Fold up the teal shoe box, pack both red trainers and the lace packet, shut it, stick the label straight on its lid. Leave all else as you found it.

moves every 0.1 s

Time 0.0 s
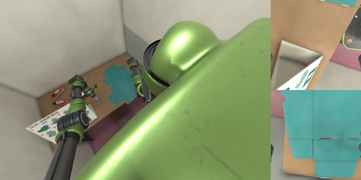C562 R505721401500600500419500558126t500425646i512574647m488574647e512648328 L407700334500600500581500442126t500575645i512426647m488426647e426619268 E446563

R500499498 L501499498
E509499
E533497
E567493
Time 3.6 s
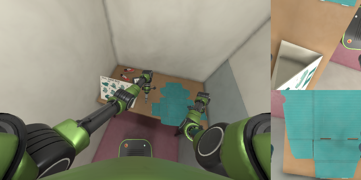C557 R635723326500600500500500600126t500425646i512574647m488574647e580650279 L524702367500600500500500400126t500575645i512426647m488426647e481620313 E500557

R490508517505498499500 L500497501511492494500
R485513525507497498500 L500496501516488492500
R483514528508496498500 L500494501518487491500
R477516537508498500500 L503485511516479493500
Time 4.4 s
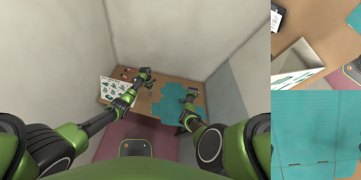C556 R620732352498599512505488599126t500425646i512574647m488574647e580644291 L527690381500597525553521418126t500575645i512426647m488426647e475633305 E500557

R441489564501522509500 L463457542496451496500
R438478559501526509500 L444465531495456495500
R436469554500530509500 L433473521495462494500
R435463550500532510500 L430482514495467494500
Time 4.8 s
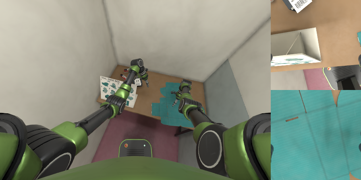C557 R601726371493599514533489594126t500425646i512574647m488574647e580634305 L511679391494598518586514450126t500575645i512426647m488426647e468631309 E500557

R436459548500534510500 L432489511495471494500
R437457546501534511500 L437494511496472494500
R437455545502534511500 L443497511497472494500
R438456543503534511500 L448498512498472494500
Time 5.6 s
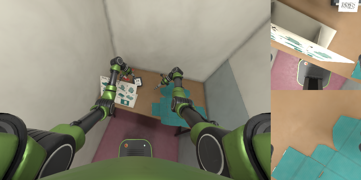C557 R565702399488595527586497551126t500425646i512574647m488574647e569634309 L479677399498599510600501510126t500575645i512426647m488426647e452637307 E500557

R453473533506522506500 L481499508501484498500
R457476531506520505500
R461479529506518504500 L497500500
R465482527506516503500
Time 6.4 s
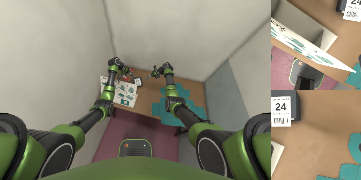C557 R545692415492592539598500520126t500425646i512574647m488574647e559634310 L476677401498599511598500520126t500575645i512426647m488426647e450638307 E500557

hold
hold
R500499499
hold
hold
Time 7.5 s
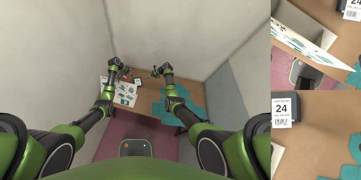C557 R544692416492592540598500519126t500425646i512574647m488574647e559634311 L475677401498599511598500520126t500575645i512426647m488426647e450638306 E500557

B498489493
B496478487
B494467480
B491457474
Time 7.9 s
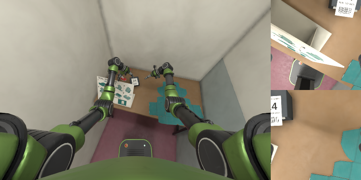C557 R546692416493592539598499519126t500425646i512574647m488574647e562634310 L477677400499599510598499519126t500575645i512426647m488426647e453638306 E500557

B489449469
B487443466
B486439463
B486437461
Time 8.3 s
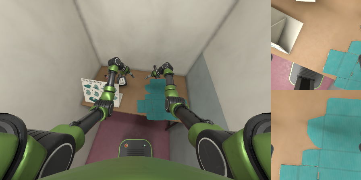C557 R544692415492592539598500519126t500425646i512574647m488574647e559634310 L476677400498599510598500519126t500575645i512426647m488426647e450638306 E500557

B486437461
B487440463
B488444465
B489450469
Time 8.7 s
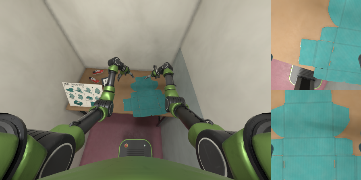C557 R544692416492591540598500519126t500425646i512574647m488574647e558634310 L475677401498599511598500520126t500575645i512426647m488426647e449638306 E500557

B491458474
B493468480
B496478486
B498489494
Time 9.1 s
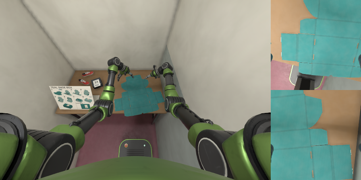C556 R543692416492591540598501519126t500425646i512574647m488574647e556634311 L474677401498599511598500520126t500575645i512426647m488426647e447638307 E500557

hold
hold
hold
hold
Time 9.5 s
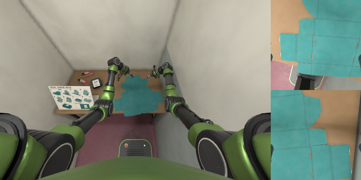C557 R544692416492592539598500519126t500425646i512574647m488574647e560634310 L476677401498599510598500520126t500575645i512426647m488426647e451638306 E500557

hold
hold
hold
hold
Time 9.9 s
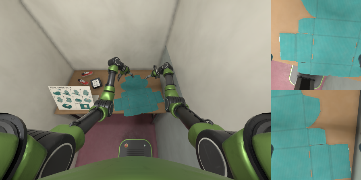C557 R544692416492592540598500519126t500425646i512574647m488574647e558634311 L475677401498599511598500520126t500575645i512426647m488426647e449638306 E500557

hold
hold
hold
hold
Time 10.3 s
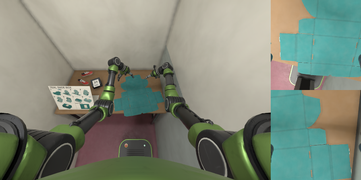C557 R544692416492592540598500519126t500425646i512574647m488574647e559634310 L476677401498599511598500520126t500575645i512426647m488426647e450638306 E500557

hold
R500500498 L500500498
R500503499e500501503 L500504499e500502503
R499510499e500508503 L499510499e500509503
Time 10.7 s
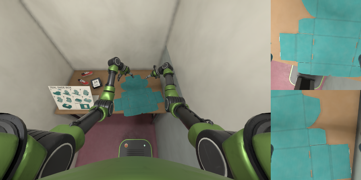C557 R544692416492592540598500519126t500425646i512574647m488574647e559634311 L475677401498599511598500520126t500575645i512426647m488426647e450638306 E500557

R499517499e500516503 L499518499e500517503
R499525499e500522503 L499525499e500523502
R500532499e500525503 L500532499e500527502
R500535498e500526504 L500535499e500528501
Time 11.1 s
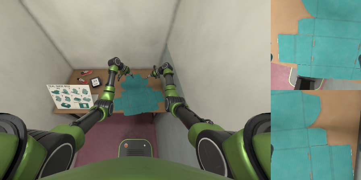C557 R544692416492592540598500519126t500425646i512574647m488574647e559634311 L475678401498599511598500520126t500575645i512426647m488426647e450638306 E500557

R500532498e500526503 L500532498e500528502
R500529498e500526503 L500529498e500527502
R500527498e500526503 L500528498e500527502
R500526499e500526503 L500527498e500527503
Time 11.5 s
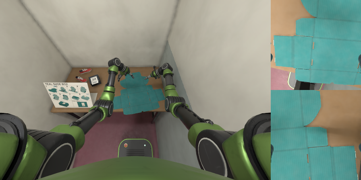C557 R544694416492592539598500519126t500425646i512574647m488574647e559634311 L475679401498599511598500520126t500575645i512426647m488426647e450638306 E500557

R500528499e500526503 L500529499e500527502
R500527499e500526503 L500528499e500527503
R499528499e500526503 L499528499e500527503
R499528499e500526503 L499528499e500527502
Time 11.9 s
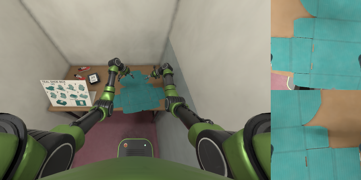C557 R544693416492592540598500519126t500425646i512574647m488574647e559634311 L476679401498599511598500519126t500575645i512426647m488426647e450638306 E500557

R499527498e500526503 L499527499e500527502
R500527498e500526503 L500527499e500527502
R500527498e500526503 L500528499e500527502
R500528499e500526503 L500528499e500527502
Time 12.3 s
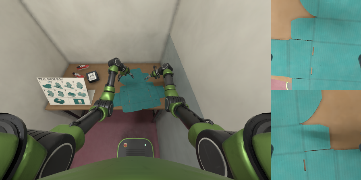C557 R544693416492592539598500519126t500425646i512574647m488574647e559634311 L475679401498599511598500520126t500575645i512426647m488426647e450638306 E500557

R500525499e500527503 L500525498e500527503
R500519499e500525502 L500519499e500525503
R500511499 L500511499
hold
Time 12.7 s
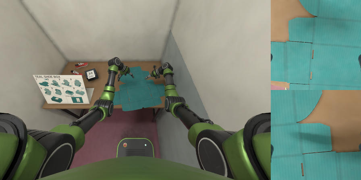C557 R544692416492591540598500519126t500425646i512574647m488574647e559634311 L476677401498599510598500520126t500575645i512426647m488426647e450638306 E500557

hold
hold
R498500497t500502500i500498500m500498500 L488516498t500497500i500503500m500503500
Rt500511500i500489500m500489500 L478532499t500489500i500511500m500511500
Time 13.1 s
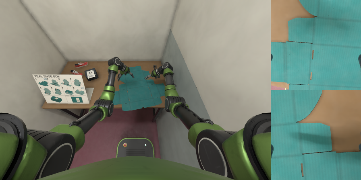C557 R544692416492591540598500519126t500425646i512573647m488573647e559634311 L475678401498599511598500519126t500575646i512427647m488427647e450638307 E500557

R497500497t500512500i500488500m500488500 L469545499t500488500i500512500m500512500
R498500498t500511499i500489499m500489499 L469545499t500489500i500511500m500511500
Rt500510499i500490499m500490499 L477533499t500489500i500511500m500511500
Rt500503500i500498500m500498500 L487519498t500497500i500502500m500502500
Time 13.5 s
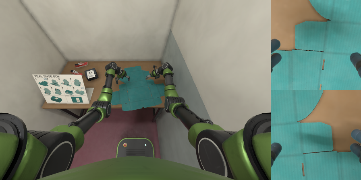C557 R544692416492592540598500519102t500440645i512559647m488559647e559634310 L466691401498599510598500520102t500560646i512441647m488441647e446639305 E500557

Rt500514501i500489501m500489501 Lt500487501i500510501m500510501
Rt500503500i500498500m500498500 Lt500496500i500504500m500504500
Rt500514501i500489501m500489501 Lt500490500i500508500m500508500
Rt500499500i500501500m500501500 Lt500502499i500500499m500500499
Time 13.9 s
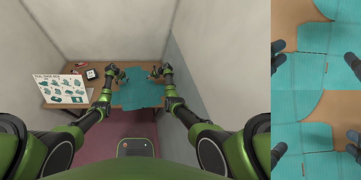C557 R544692416492592540598500519087t500448646i512552647m488552647e559634310 L465693401498599511598500519086t500552646i512448647m488448647e446640305 E500557

Rt500498500
Rt500494499i500503499m500503499
R499498498
hold
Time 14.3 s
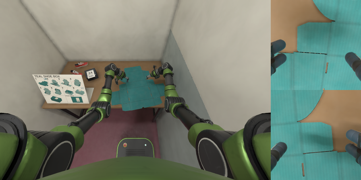C557 R544692416492592540598500519089t500446646i512553647m488553647e559634310 L465693401498599511598500520089t500554646i512447647m488447647e446640305 E500557

hold
hold
hold
R499517497 L499518497
R499535495 L498535494
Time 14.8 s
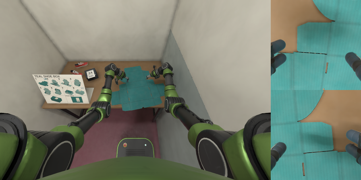C557 R544692416492591540598500519090t500446645i512553646m488553646e559635310 L465693401498599511598500519090t500554645i512447647m488447647e446640305 E500557

R498547494500499500500 L498547493
R498546495 L498546494500499500500
R499538496 L499539495
R500530496 L500531496
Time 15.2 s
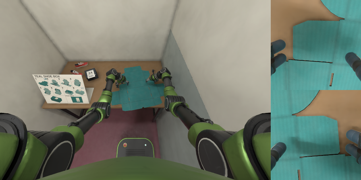C557 R543707414492592539598500520090t500446645i512553646m488553646e559633312 L465708399498599510598500520090t500554645i512447647m488447647e445640304 E500557

R499520492 L503519493
R497510487 L506510489
R496503481499501500500 L505503486500501500500
R495501475497503499500 L501502482500503500500
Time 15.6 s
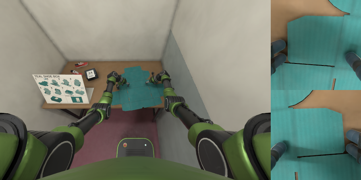C557 R543711412492591540598500520091t500446645i512553646m488554646e558635310 L466712397498599511598499520090t500554645i512447647m488447647e446641302 E500557

R494501467493504499500 L496502478500505501500
R493501461491506499500 L492502475500506501500
R492501455489507499500m500498501 L490502471499507501500t500499500
R491501451488508499500m500497501 L488502469499507500500
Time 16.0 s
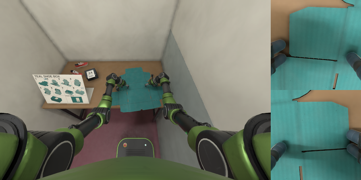C557 R541712402495594533599500515091t500446645i512553646m488555646e556642301 L464712391499599511599500515091t500556645i512447647m488447646e445645296 E500557

R491501450488508499500 L489502467499507500500
R491501449487508499500m500496501 L489502467499507500500
R491501450487508499500 L490502467499507501500t500498501
R491501451488508500500 L490502468499507501500m500499501
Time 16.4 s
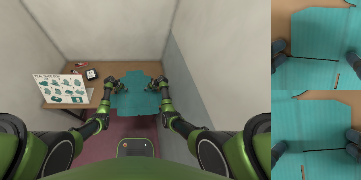C556 R538712387499598521600499507091t500446645i512553646m488554647e555649290 L461712382500599511600500507090t500555645i512447647m488447646e444650289 E500557

R492502457489507500500 L491502472500506501500
R494502465491505500500m500497500 L493502477499505501500
R496502476 L495502484t500498500
Rm500497500
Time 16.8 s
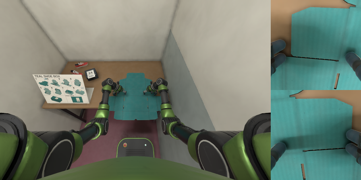C556 R536712376500599512600500501091t500445645i512553646m488553647e554652283 L459712376500599511600500501090t500554646i512447647m488447647e443652283 E500557

Rt500501500 Lm500500499
Rm500497500
hold
hold
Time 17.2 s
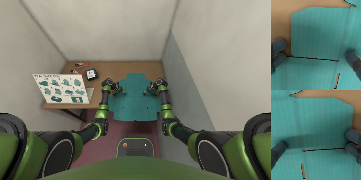C556 R536712375500599511600500501091t500445645i512553646m488553646e554652282 L459712375501599511600499500090t500554645i512447647m488447646e443653282 E500557

R500501498
R500501500 L500502500500500501500 B498500500
R500501504 L500502503 B495501500
R501501507t500502501 L501502507 B492501500
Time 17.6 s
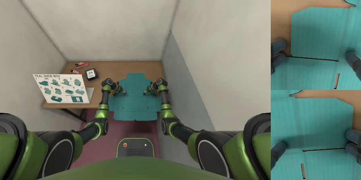C557 R536712375500599511600500501091t500445645i512553646m488553646e554652283 L459712375501599511600499500090t500554645i512447647m488446646e443652282 E500557

R501501510 L501502510 B489502500
R501501513 L501502513m500501501 B487502500
R502501515 L501502515 B486502500
R502501516 L501502515t500499501 B486502500
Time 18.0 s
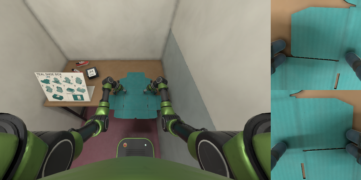C556 R537712380500599511600500501090t500446646i512553646m488553646e554650288 L459712380501599511600500500090t500554645i512447647m488447647e443651288 E500557

R502501515m500496501 L502502514 B488502500
R501501512t500501500 L501502511 B490501499
R501501509 L501502508 B494501499
hold
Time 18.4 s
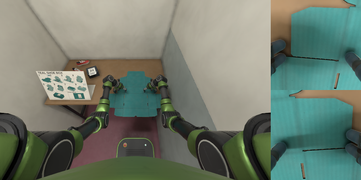C556 R537712384500599510600500501090t500446646i512553646m488553647e554648293 L460712384501599511600499500089t500554646i512447647m488447647e443648292 E500557

Lm500501500
hold
L500502501500499501500
Rt500501500m500497500 L500502500
Lt500500499m500500499
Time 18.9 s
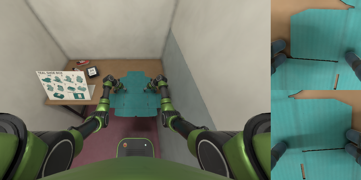C556 R537712385500599510600500501090t500446646i512553646m488552647e554648293 L460712385501599511600499500089t500554646i512447647m488447647e443648293 E500557

hold
Rm500498500
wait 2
R497488497t500501500 L500484499500500500500t500494500i500504500m500506500
R491478492 L500470497500501500500t500486494i500512496m500514495
